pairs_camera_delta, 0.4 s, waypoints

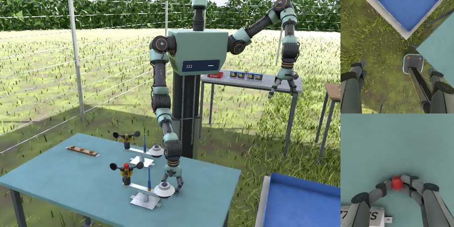R 12 385 1401, -2 93 36, 95 13 -27, 18, tips 0 -20 146, 12 16 147, -12 15 148. L 605 -101 1484, -2 93 36, -96 9 -27, 126, tips 0 75 145, 12 -74 147, -12 -74 147. Base. Camera 885, 2 -93 -36

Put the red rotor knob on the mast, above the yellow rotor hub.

R: position x=+0 y=-2 z=-2 grip=-17 thumb thumb_x=+0 thumb_y=+15 thumb_z=-5 index index_x=+0 index_y=-11 index_z=-4 middle middle_x=+0 middle_y=-9 middle_z=-5 | L: position x=+0 y=+0 z=+0 rotation rx=+0.0 ry=+0.0 rz=-0.1 | base forward=+0 left=+0 turn_left=+0.0
